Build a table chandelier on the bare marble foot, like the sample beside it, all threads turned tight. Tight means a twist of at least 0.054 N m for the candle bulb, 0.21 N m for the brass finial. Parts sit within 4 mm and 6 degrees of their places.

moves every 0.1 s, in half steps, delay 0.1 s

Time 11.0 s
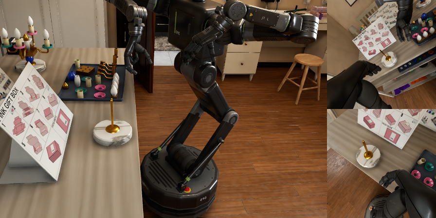C532 R490639562566571474425561475064t515507624i523586626m506587625r490540566l478539560e443581652 L544617534499600500598501522096t515512623i521394624m504394625r487393622l472396602e643585546

R546452481496554415500e488510523
R535438476500558410500e488510525
R523426470504562404500e488510525
R503418465506568399500e487514527
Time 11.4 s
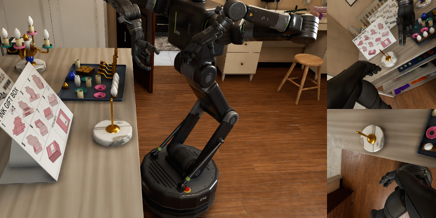C532 R498626556579524444469595498064t515507624i523586626m506587625r490540566l478539560e440583657 L544617534499600500598501522096t515512623i521394624m504394625r487393622l472396602e643585546

R481414462509570396500e488512530
R457412463513574391500e488514532
R434414464516576385500e487518534
R412422467517574384500e488514536
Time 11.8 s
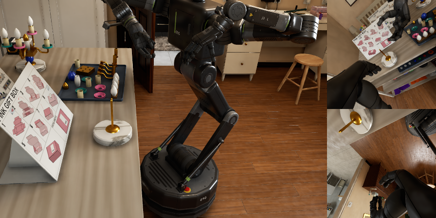C532 R490607547542483411543590503064t515507624i523586626m506587625r490540566l478539560e438585664 L544617534499600500598501522096t515512623i521394624m504394625r487393622l472396602e643585546

R389438472518574380500
R371454481521576378500
R363472495519574378500
R358490510519574378500
